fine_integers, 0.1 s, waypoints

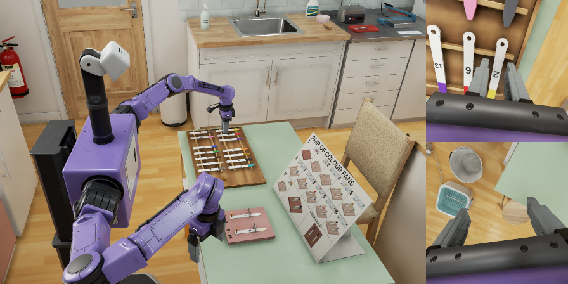R 383 -316 1052, 0 0 -100, 68 74 0, 94. L 489 658 828, -1 0 -100, -15 99 0, 28. Base. Camera 372 -1055 1910, 3 83 -56, 100 -3 1
38301,-31648,105184,11422,29233,28,9400,48916,65815,82797,2350,-31274,6,2806,0,0,0

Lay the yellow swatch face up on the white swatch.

38365,-31735,105188,11423,29278,-87,9400,48951,65926,82853,2381,-31312,66,6,18,-2,9
